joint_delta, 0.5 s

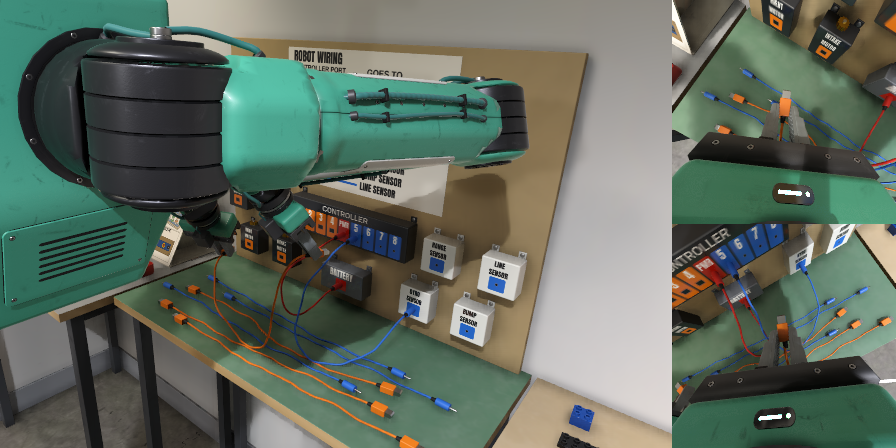R joints 88 18 -109 122 -131 96 -51, 493 -52 1023, 54 -20 -82, -35 -94 0, 15. L joints 89 37 -128 127 -147 81 -52, 498 206 945, 54 21 -81, 36 -93 0, 15. Torso joints 760. Base. Camera -146 -589 1385, 75 57 -35, 62 -79 5

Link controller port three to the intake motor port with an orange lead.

R524444510423488385331485 L462523515383433308287485
